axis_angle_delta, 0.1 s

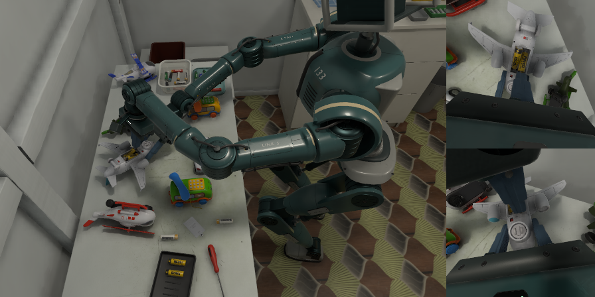R 622 230 794, 47 71 -53, 86 -51 8, 46. L 633 242 844, 18 12 -98, 86 -50 9, 0. Base. Camera 216 783 1614, 15 -60 -79, -97 -24 0

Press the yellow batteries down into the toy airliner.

right position: 0.0 0.0 0.0; rotation: 0.81 -0.59 -0.01 0.1; gripper: 3.7
left position: 0.2 0.3 -0.3; rotation: -0.71 0.70 -0.10 0.1; gripper: 0.1
base: 0.0 0.0 0.0
